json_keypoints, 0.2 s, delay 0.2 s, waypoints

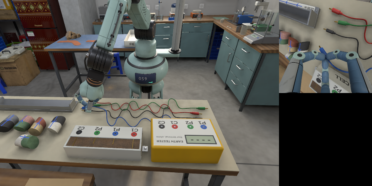R 521 -240 87, -12 -42 -90, 18 88 -44, 5, tips 0 -10 132, 10 5 133, -9 5 133. Base. Camera 1052 30 516, -83 -6 -56, -6 100 -3
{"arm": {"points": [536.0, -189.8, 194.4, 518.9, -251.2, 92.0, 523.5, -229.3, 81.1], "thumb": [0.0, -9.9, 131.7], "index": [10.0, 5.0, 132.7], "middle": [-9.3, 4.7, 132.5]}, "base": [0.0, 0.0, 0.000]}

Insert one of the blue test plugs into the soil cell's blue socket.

{"arm": {"points": [549.5, -173.7, 255.2, 541.3, -176.7, 135.1, 549.9, -158.6, 135.7], "thumb": [0.0, -7.9, 130.7], "index": [5.0, 3.0, 129.7], "middle": [-4.9, 3.3, 130.3]}, "base": [0.4, 0.2, 0.000]}
